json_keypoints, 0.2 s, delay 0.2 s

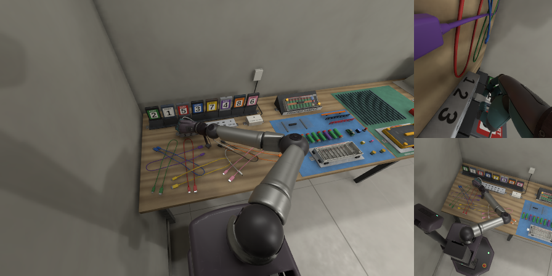R 680 149 58, 91 16 -38, -16 99 3, 2, tips 16 35 105, 19 59 107, 6 45 62, -10 43 56, -22 42 51. Base. Camera 15 138 762, 60 -12 -79, -19 -98 0
{"arm": {"points": [570.8, 130.4, 103.4, 682.1, 138.6, 57.8, 678.6, 160.3, 58.4], "thumb": [16.3, 34.7, 105.2], "index": [18.8, 58.5, 106.9], "middle": [6.0, 44.9, 62.4], "ring": [-9.8, 42.8, 55.7], "little": [-21.7, 41.6, 51.2]}, "base": [0.0, 0.0, 0.000]}

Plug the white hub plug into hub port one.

{"arm": {"points": [570.7, 127.2, 96.4, 681.5, 138.8, 50.7, 677.9, 158.4, 51.3], "thumb": [21.5, 54.1, 94.4], "index": [23.0, 38.5, 92.9], "middle": [6.0, 44.9, 62.3], "ring": [-9.9, 43.0, 55.4], "little": [-21.1, 40.7, 52.0]}, "base": [-0.1, -0.1, 0.000]}
